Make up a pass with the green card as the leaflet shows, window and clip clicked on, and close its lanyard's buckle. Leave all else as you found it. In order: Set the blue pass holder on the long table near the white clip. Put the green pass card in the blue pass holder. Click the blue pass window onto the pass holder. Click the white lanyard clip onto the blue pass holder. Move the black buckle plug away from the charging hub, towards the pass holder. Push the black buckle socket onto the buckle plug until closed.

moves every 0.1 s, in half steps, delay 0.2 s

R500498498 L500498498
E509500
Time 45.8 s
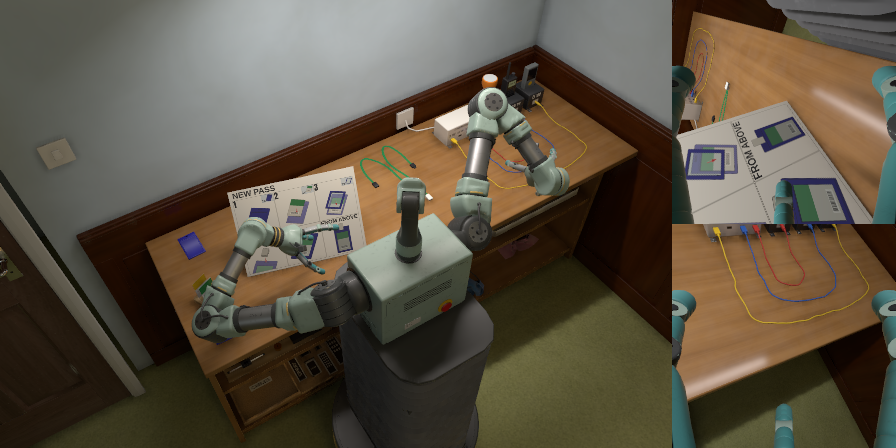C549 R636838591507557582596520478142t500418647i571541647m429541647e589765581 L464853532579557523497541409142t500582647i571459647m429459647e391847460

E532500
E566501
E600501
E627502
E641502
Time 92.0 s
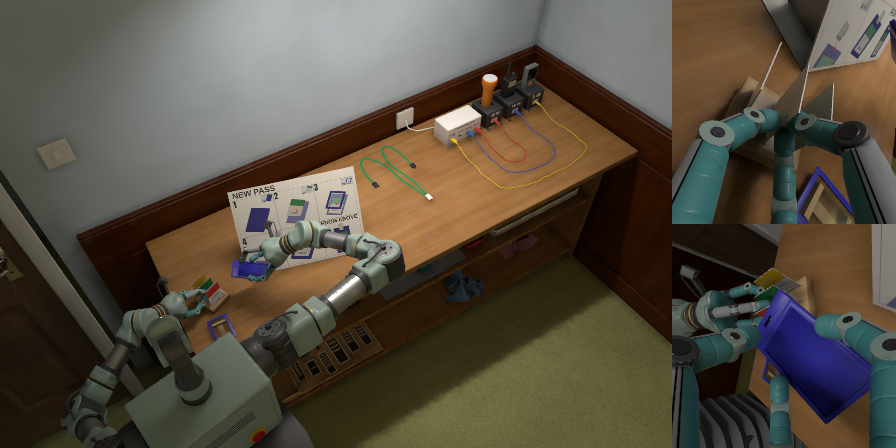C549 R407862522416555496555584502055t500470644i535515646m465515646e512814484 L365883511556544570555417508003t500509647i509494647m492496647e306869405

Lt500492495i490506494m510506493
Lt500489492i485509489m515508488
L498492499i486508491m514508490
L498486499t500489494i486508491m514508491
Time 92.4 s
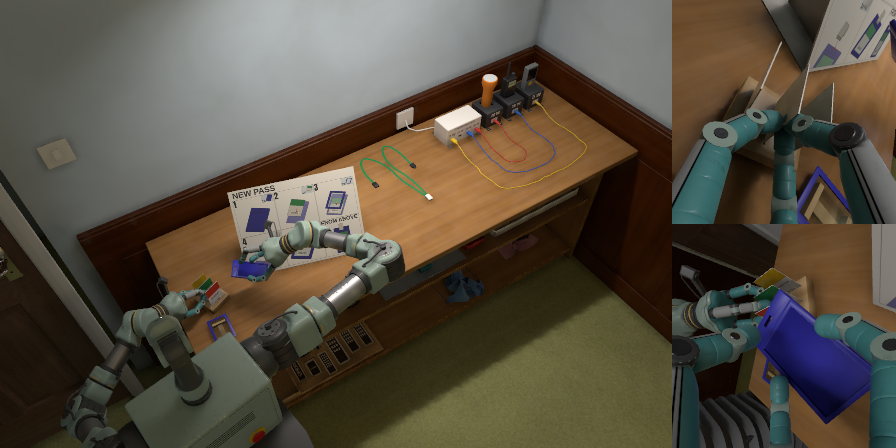C549 R407862522416555496555584502055t500470644i535515646m465515646e512814484 L365883511556544570555417508000t500507646i508495646m494497646e306869405

L497474498m514508491
L495464497
L487456487
L476454474
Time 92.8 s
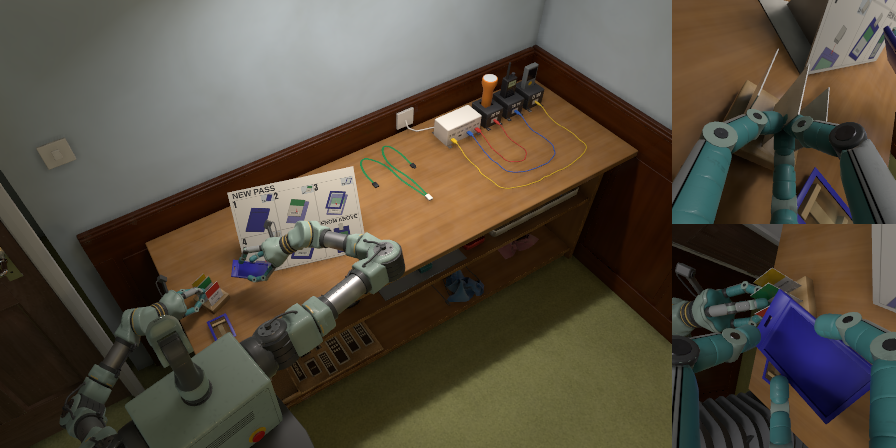C549 R407862522416555496555584502055t500470644i535515646m465515646e512814484 L365880511556544570555417508000t500507646i507495646m494497646e305867406

L465454459
L459456450
L462462452
L469468460
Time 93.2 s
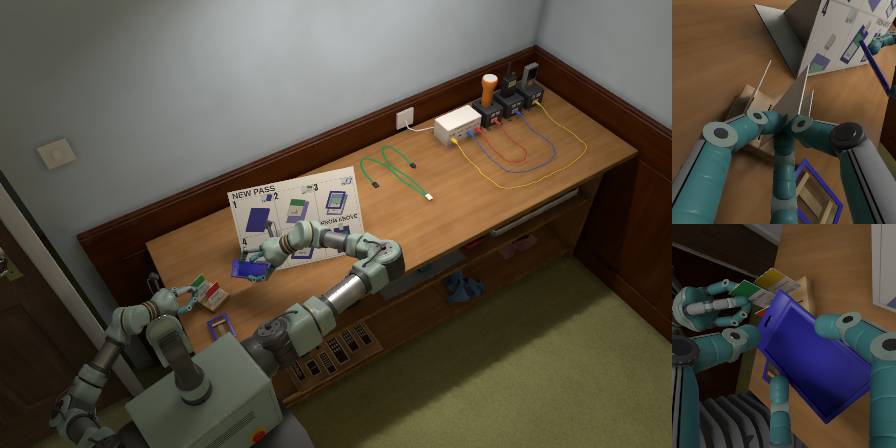C549 R407862522416555496555584502055t500470644i535515646m465515646e512814484 L360872505556544570555417508000t500507646i507495646m494497646e299864401

L482478473
hold
hold
L499496497
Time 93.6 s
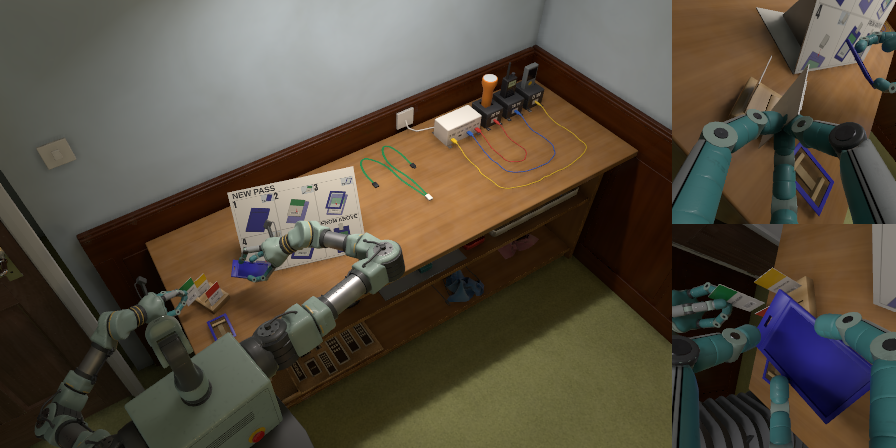C549 R406861522416555496555584502055t500470644i535515646m465515646e512814484 L355868500556544570555417508000t500507646i507495646m494497646e294862398

hold
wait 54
R488490492501500498500 L499486497
R477480487501500496500 L499472497
R460468477500502493500 L499444497
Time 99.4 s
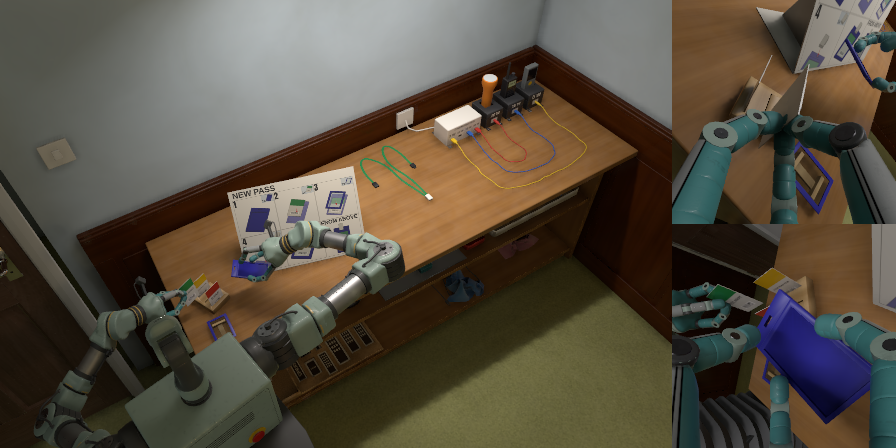C549 R407862522416555496555584502055t500470644i535515646m465515646e512814484 L355868500556544570555417508000t500507646i507495646m494497646e294862397

R452460474500504490500 L499424497
R452462474500504490500 L501408498500500500500
R462470481500504493500 L502408497
R479482488 L502424497
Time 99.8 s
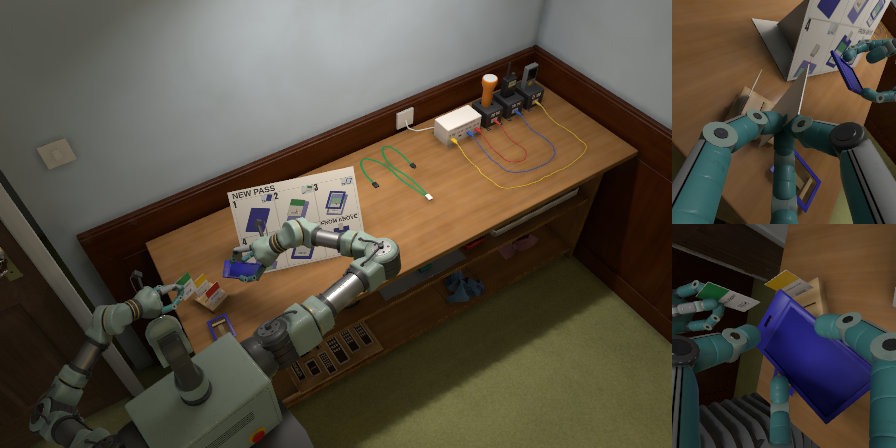C549 R400857518419559497559581501055t500470644i535515646m465515646e510814486 L355858500556544570555417508000t500507646i507495646m494497646e292858399

L501446496e499474516
R498494496
L499488497
L499496497
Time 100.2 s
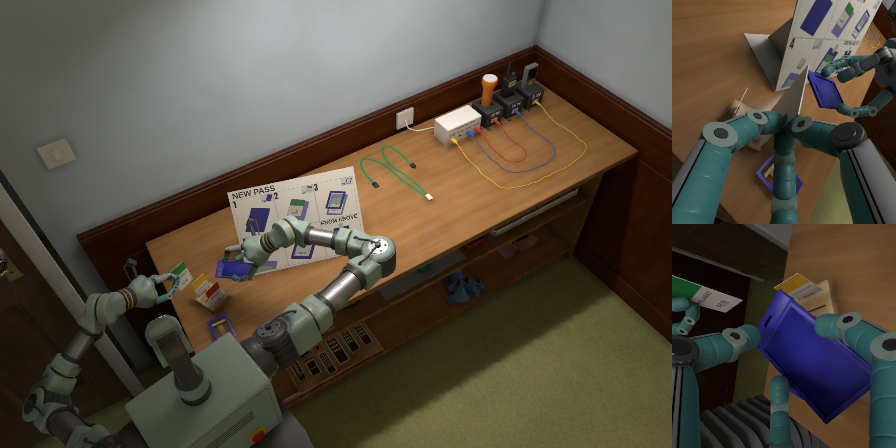C549 R396854517420561498561580500055t500470644i535515646m465515646e507815489 L355846500556544570555417508000t500507646i507495646m494497646e290849403

hold
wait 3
B500498500
B498493499
B497487498
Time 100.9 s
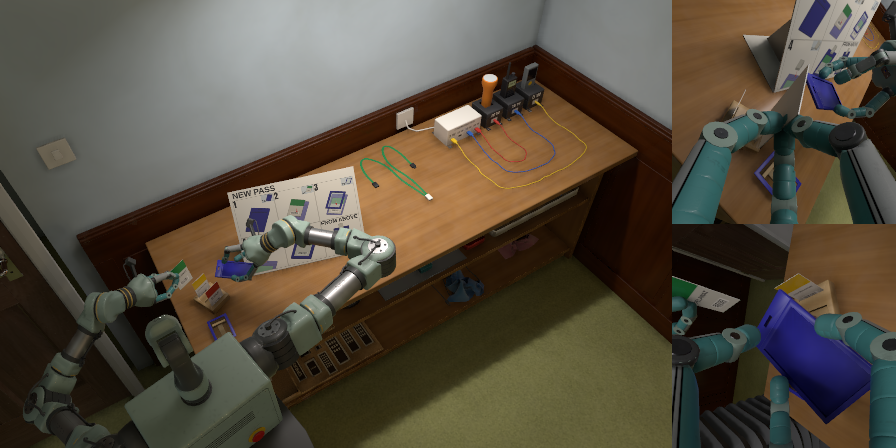C549 R396854517420561498561580500055t500470644i535515646m465515646e507815489 L355846500556544570555417508000t500507646i507495646m494497646e291849403

B495481497
R506498499500500500500 B494475496
B492469495
B491464494
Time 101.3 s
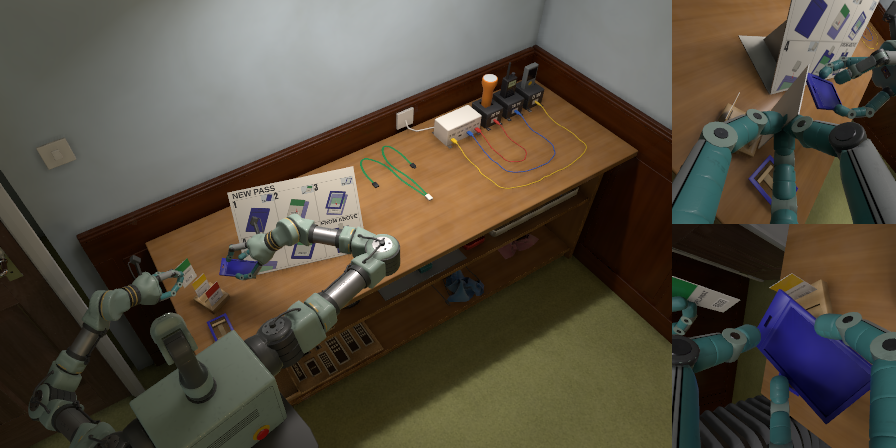C549 R402854520421561499561579500055t500470644i535515646m465515646e515815491 L361846503557544570555417507000t500507646i507495646m494497646e298849408

B490459494
B489455493
B488450492
B487446491
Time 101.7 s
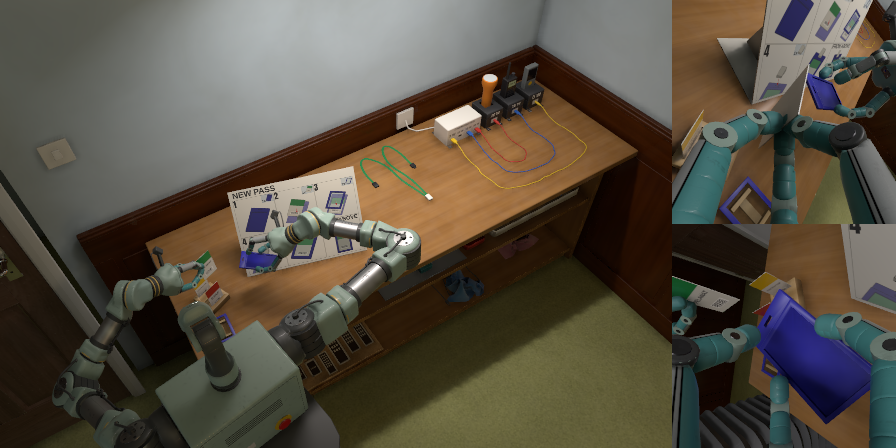C549 R419854527421561500561579499055t500470644i535515646m465515646e532815497 L378846511558544569555417507000t500507646i507495646m494497646e313849417

B486442491
B485439491
B484436490
B484434490
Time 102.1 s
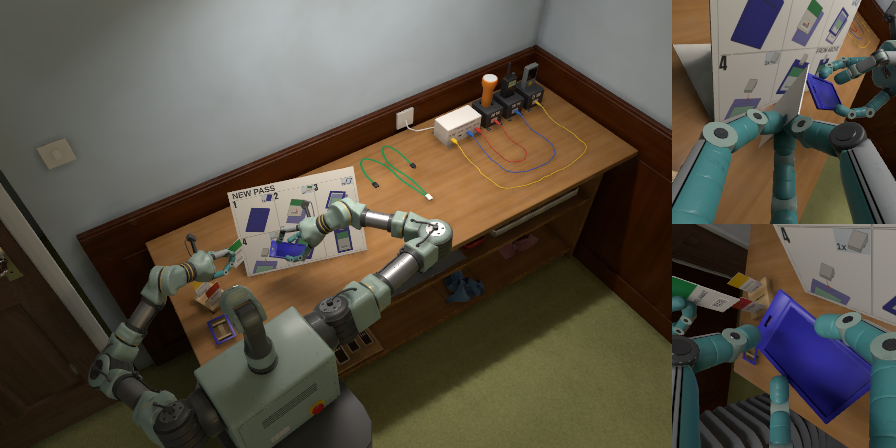C549 R440854535421561502561579498055t500470644i535515646m465515646e550815502 L399846520559544567555417505000t500507646i507495646m494497646e330849427

B483432489
B483431489
B483430489
B483430490
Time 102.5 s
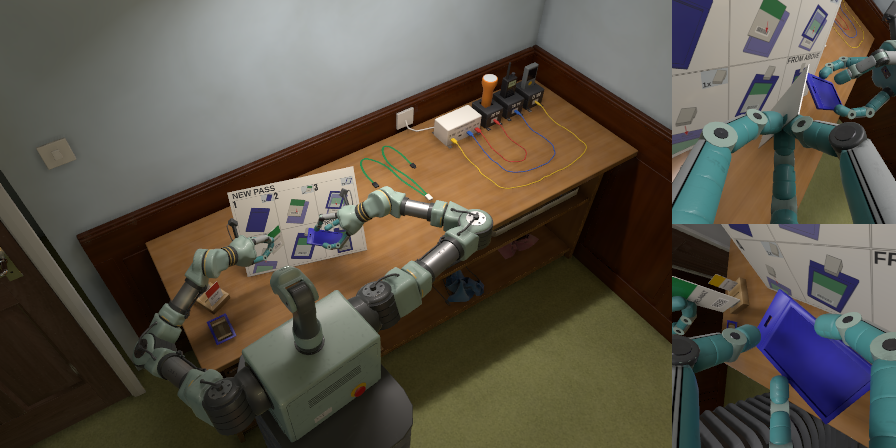C549 R470854547421561504561579496055t500470644i535515646m465515646e579815511 L428846533561544566556417504000t500507646i507495646m494497646e356849441

B483430489
B483431489
B483433489
B483435490
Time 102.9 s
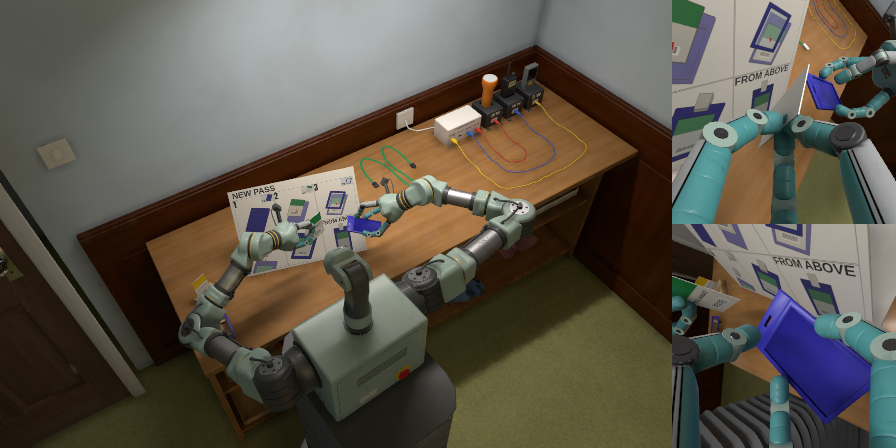C549 R506854559421561507560579494055t500470644i535515646m465515646e617815520 L464846547564544563556417502000t500507646i507495646m494497646e392849460

B484437490
B485440491
B486444491
B487447492
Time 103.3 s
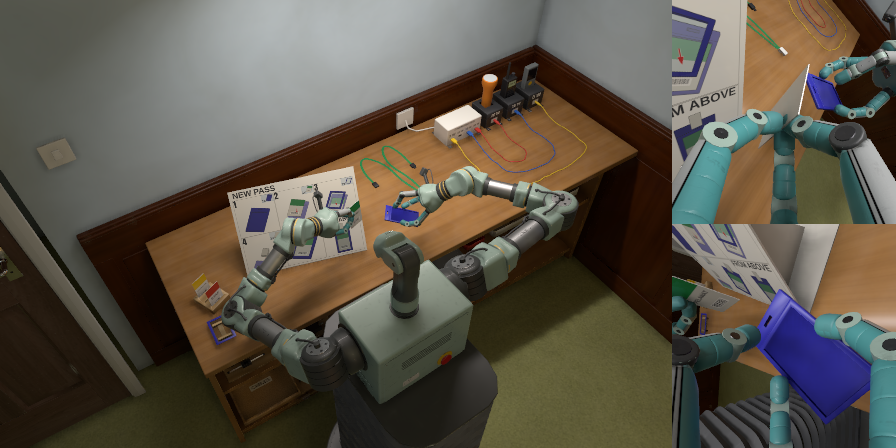C549 R532854567421561509560579492055t500470644i535515646m465515646e639815525 L490846556565544562556417500000t500507646i507495646m494497646e412849469

B489451493
B490456494
B491461494
B492466494
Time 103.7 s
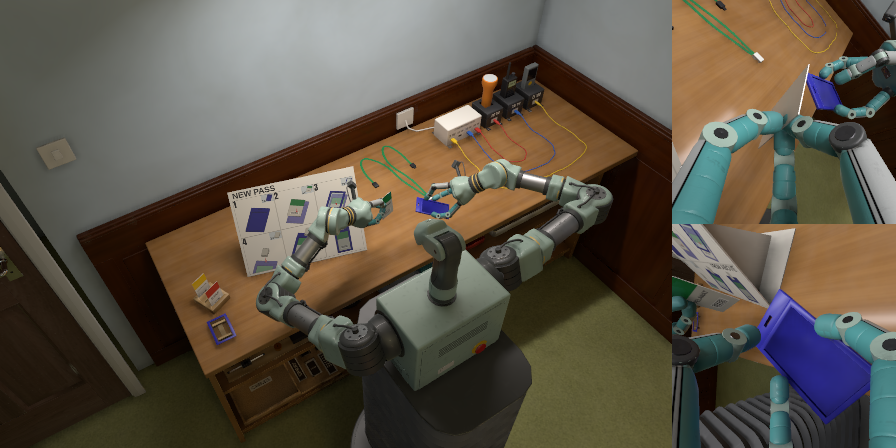C549 R557854575421561511560579491055t500470644i535515646m465515646e662815530 L515846564567544560556417499000t500507646i507495646m494497646e435849479

B493472495
B494478496
B496483498
B497489499
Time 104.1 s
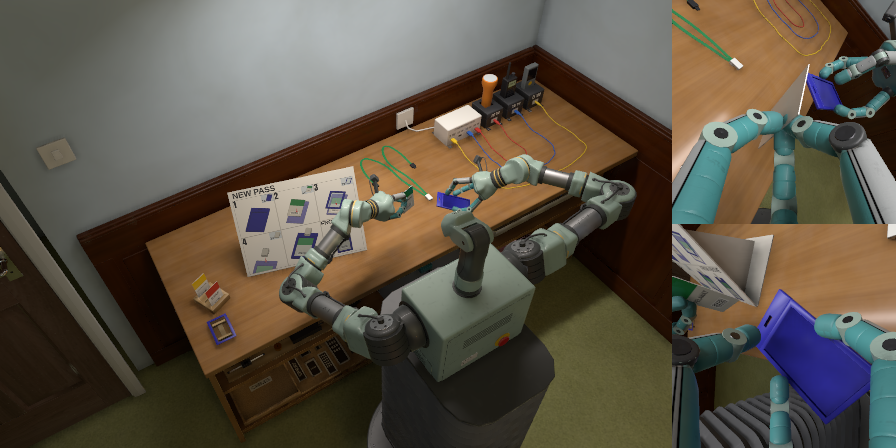C549 R574854579421561512560580490055t500470644i535515646m465515646e678815532 L531846569568544559556417498000t500507646i507495646m494497646e450849485

hold
hold
hold
hold
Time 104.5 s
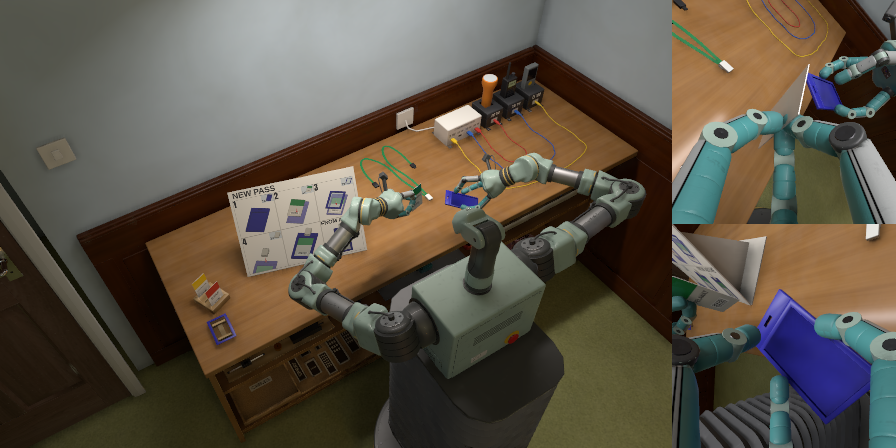C549 R579854580421561512560580489055t500470644i535515646m465515646e683815533 L537846571568544559556417498000t500507646i507495646m494497646e455849487

hold
hold
hold
hold
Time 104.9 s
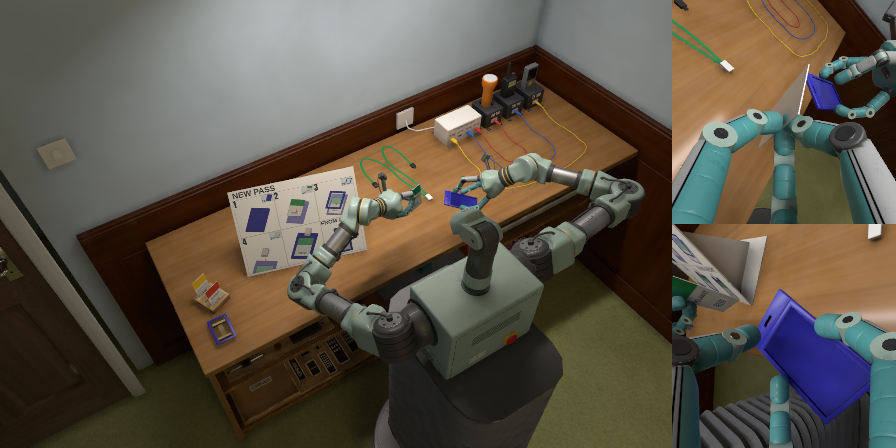C549 R579854580422561512560579490055t500470644i535515646m465515646e683815533 L536846571568544559556417498000t500507646i507495646m494497646e455849487

hold
hold
hold
hold
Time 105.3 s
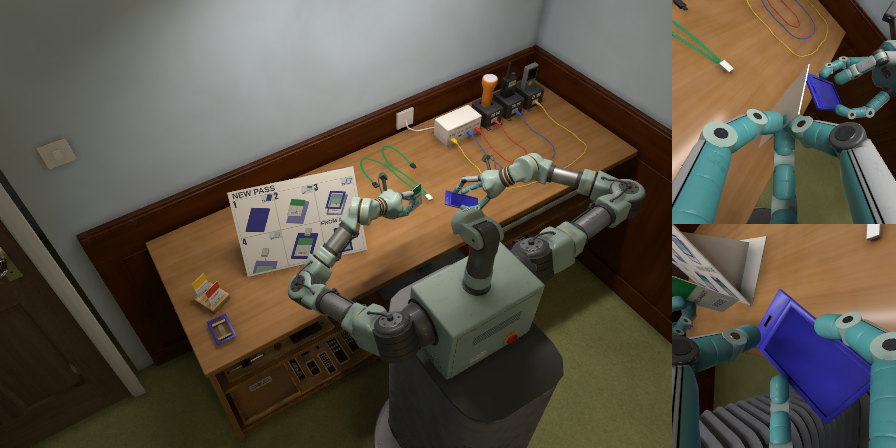C549 R579854580422561512560579489055t500470644i535515646m465515646e683815533 L536846571568544559556417498000t500507646i507495646m494497646e455849487

hold
R495508502499502497500
R490522507500502496500
R479548517499504488500
R471570526497506483500
R462592536496508479500
